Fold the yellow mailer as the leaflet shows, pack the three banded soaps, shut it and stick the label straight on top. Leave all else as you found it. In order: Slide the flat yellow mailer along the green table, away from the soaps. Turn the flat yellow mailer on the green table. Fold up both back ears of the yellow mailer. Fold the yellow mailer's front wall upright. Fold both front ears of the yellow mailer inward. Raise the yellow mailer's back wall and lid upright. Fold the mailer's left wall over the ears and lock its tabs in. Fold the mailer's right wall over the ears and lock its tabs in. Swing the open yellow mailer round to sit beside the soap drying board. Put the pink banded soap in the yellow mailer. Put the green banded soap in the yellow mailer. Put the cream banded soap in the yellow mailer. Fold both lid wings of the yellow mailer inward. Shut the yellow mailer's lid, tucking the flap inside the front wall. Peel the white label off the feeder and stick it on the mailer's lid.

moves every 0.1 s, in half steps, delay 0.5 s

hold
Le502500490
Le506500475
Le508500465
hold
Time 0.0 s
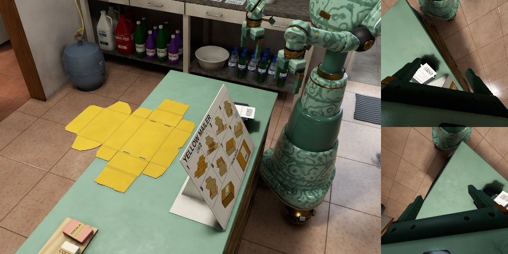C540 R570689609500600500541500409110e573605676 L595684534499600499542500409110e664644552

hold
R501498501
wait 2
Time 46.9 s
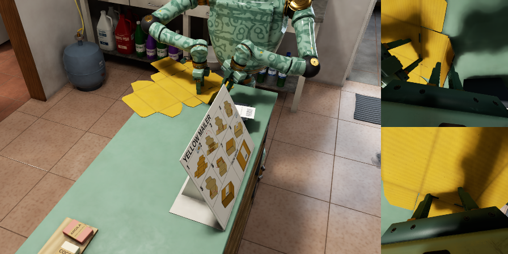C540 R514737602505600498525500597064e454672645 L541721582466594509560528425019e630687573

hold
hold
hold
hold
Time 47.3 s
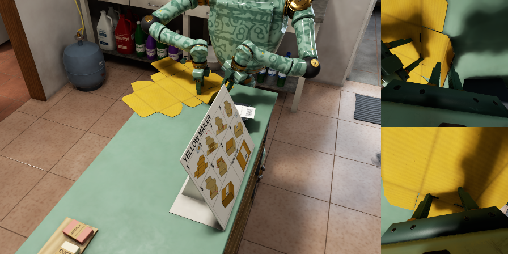C540 R514737602505600498525500597064e454672645 L541721582465593510560530426018e630688574

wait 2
R498486504499504499500
R497462508499510499500 L501502501500498500500
R496460507496524498500 L515500510500488500500
R496480507497534500500 L531498521500478500500
R494494505499538499500 L540500525501474499500
R496498504499540499503 L540500522501474499500
R496498507497540500500 L539500521500474500500
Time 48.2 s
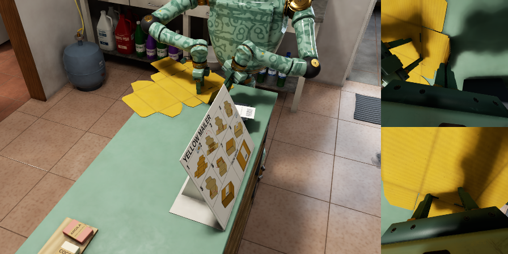C540 R514736602505600499526500597064e453672645 L541722582465593510559530426002e631689574

R496498507497540500500 L539500521500474500500
R494498508497540500500 L542502521501474499500
R494498508497538500500 L546502520501474499500
R493500507497538500500 L546500517500474500500
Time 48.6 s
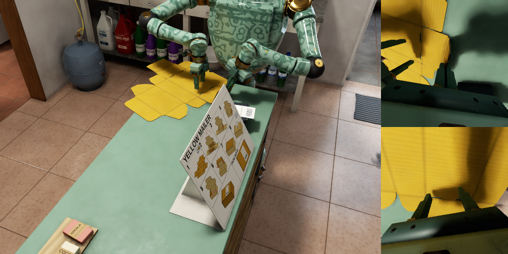C540 R513731603505600495546502589064e451668647 L547721585463593505569531434002e636689575

R494500508499538499500 L542500513500476497500
R494500508499540499500 L527502508500484497500
R493500507497540500500
R493500507497540500500
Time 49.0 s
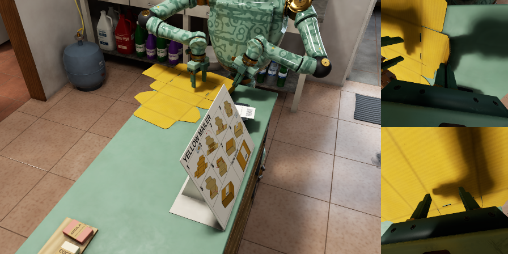C540 R511730605503600492570503571067e450667648 L555721589463593498580531449002e644689576

R493498510499538501503
R493500510499538501500
R493500510497538500500 L500500500500500500500
R494500508497540500500
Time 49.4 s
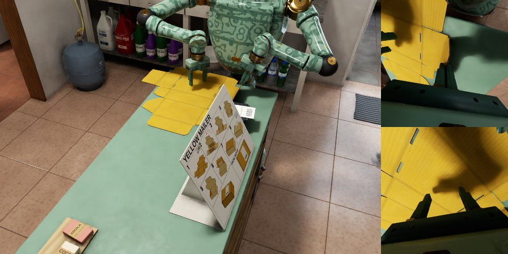C540 R510730606501599489588504548067e449667650 L563721592464593492588531463002e651688578

R494500508499536499500
R497500506500522500500
R498500504500508500500
hold
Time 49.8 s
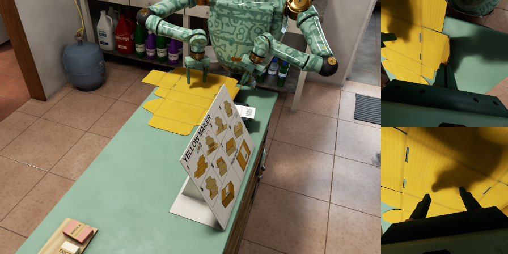C540 R508730608497599488598505521070e448666650 L563722592464593492588531464002e651688578

hold
hold
hold
L501500501
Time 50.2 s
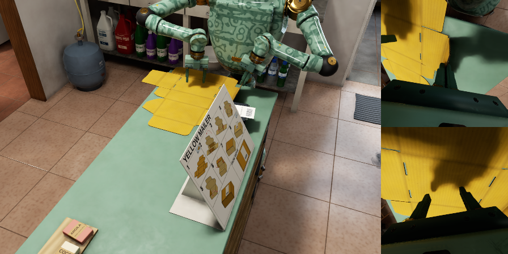C540 R507730609495599487600505497070e448665651 L563722592464593492588531464002e651688578

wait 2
R500518500 L506500500
R501536499500502500500 L507500499
R503536500 L506500500
R501522501 L503500500501500499518
R500510500
hold
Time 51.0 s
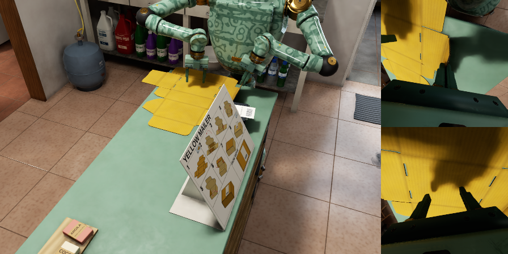C540 R507730610495599487600505496070e448665651 L563722592464593492588531464002e651688578

hold
L499496499499500499522
L496476487498500489500
L492454474495500477506
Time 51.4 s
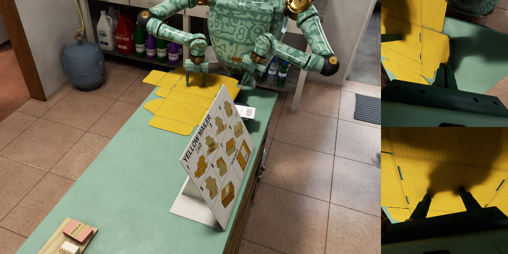C540 R507736609495599487600504495070e449669651 L564722592464593492588531464016e652688578

L473448460497502473500
R499500501 L453456451499502473500
R493468501 L439468447503502480500e412458470
R482432501500504500493 L431476447506502489500e421478486
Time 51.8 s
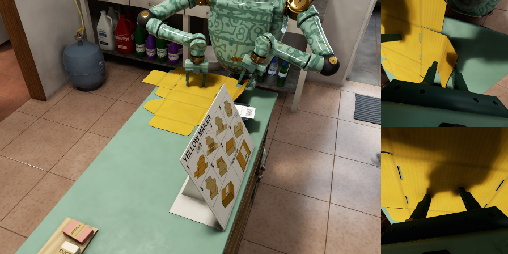C540 R508736609496599487600504496070e448669652 L564721592464593492588531464043e652687578

R456426503499514496500 L428486450507502493500e428490496
R431444505502524490493 L431490453506500497500
R412456506502530487500 L454496472503500500500
R408460504500530486494 L482498490
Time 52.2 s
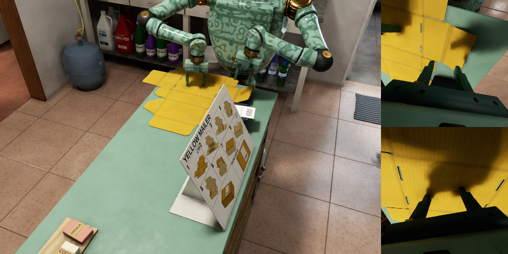C540 R507736609496599487600504496070e448669652 L559713584481598490592514462049e637675568

R409460506500530486500
R414462504502528487500
R445476503502518493500
hold
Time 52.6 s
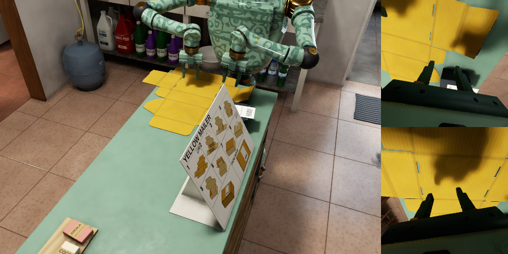C540 R499724610498599488599500486056e443660660 L544709573487599495592510462049e621672566

hold
hold
hold
R499500501
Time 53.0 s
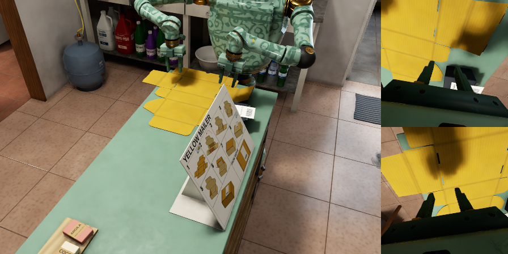C540 R480715611506599488593490465050e438654678 L542709572487599496592510462049e619671566

B498498500
B494495500
B488489500
B482483500
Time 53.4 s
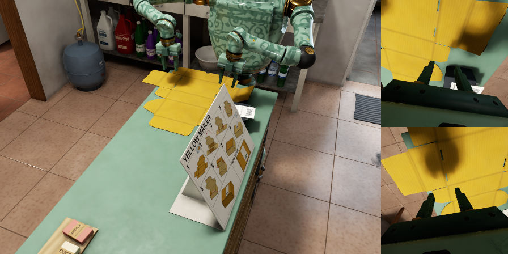C540 R477714611506599488592490462050e437653680 L542709572487599495592510462049e619672566

B476478500
B471474500
B468470501
B465468501
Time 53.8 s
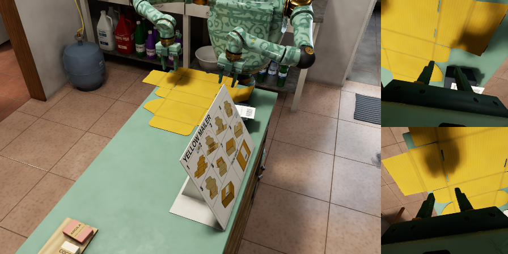C540 R477714612506599488592490462050e437653681 L542709573487599496592511462049e619672568

B464468500
B465468500
B467469501
B469472501
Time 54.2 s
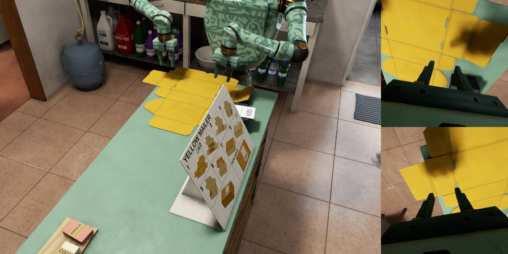C540 R472714625506599488592490462050e432653693 L537709585487599496592511462049e614672580

B473476500
B479481500
B485487500
B492493500
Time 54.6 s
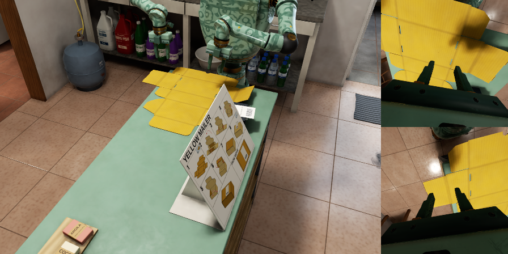C540 R465714643506599488592490462050e425653712 L530709604487599495592510462049e607672599

hold
hold
hold
hold
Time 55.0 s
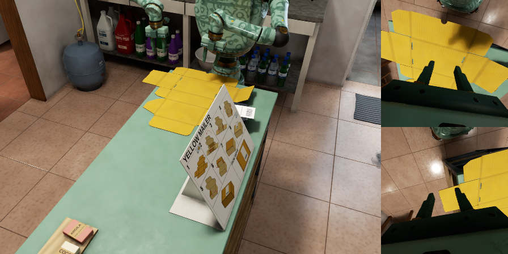C540 R460714658506599488592490463050e420653726 L525709619487599495592510462049e602672613

hold
R507500455 L517504462
R514502410 L533510422
R518502387 L541516401
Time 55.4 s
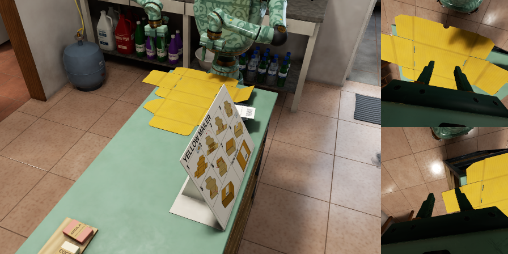C540 R459714660506599488592490463050e419653729 L524709621487599495592510462049e601672616

R516502386 L541516404
R515500390 L538512409e521512505
R515500390 L538510409e515512505
R516500389 L540514408500500500500
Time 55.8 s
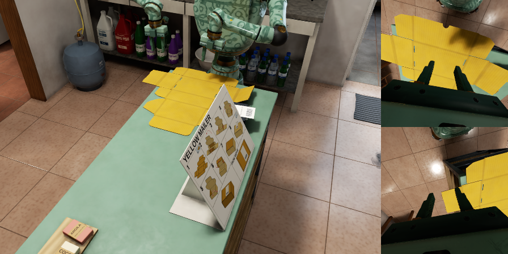C540 R459714657506599488592490463050e420654725 L525709619487599495592510462049e603672616

R516504389 L537518405
R507516397 L524528414
R499534408 L508544424
R487558419 L492560433
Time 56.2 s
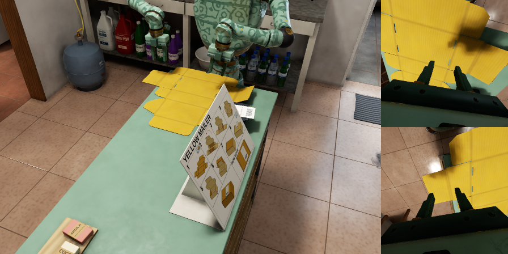C540 R463715634506599489592490463050e426656704 L533712598487599496592511462049e609674616

R481570430 L482568443
R484550460 L484546466
hold
hold
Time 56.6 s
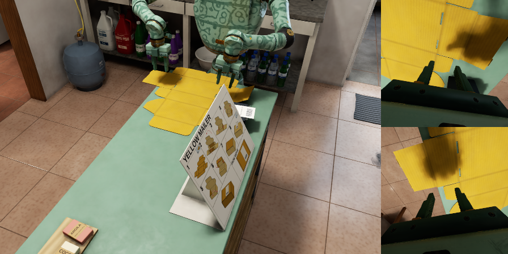C540 R465717611507599489592490463050e438658685 L541716579487599497592511462049e609675617

L500498503
hold
hold
R501516501 L498514504499500499500
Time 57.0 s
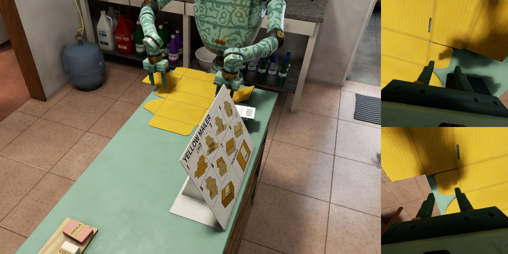C540 R462729597507599489592490463050e451664674 L538729567487599497592511462049e598677618

R504530504500500503500 L497530506
R505540506 L497540506500500497500
R505536506 L497536506
R504522504 L498522504499500499500
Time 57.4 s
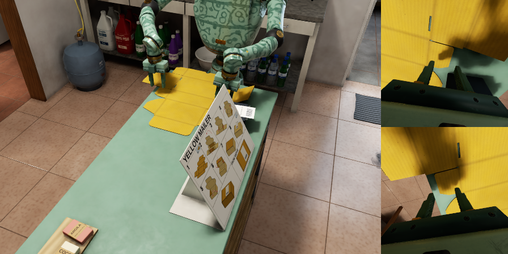C540 R462729597506599488592490463050e451665675 L538728566487599496592511462049e598677618

L500506503
hold
hold
R511504498 L490504507
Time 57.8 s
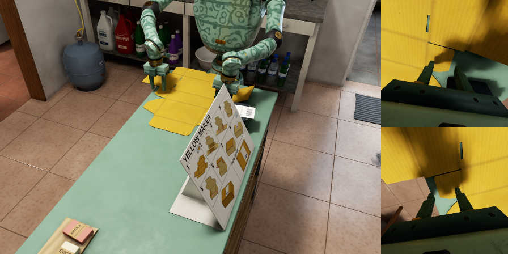C540 R463734598505599489592491463050e452667675 L538734567488599496592510462049e597679619

R521500494 L480500511
R523490492 L477490511
R514476495 L484476507
R517462495 L483460508
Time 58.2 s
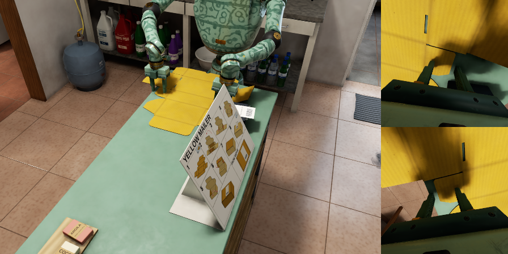C540 R463737598505599488592491463050e453668675 L537736567489599495592508462049e596680620

R517458495500500500500 L484456509
R523460492 L479458509
R519466493 L481466507
R474480511499500499500 L524482491501500501500
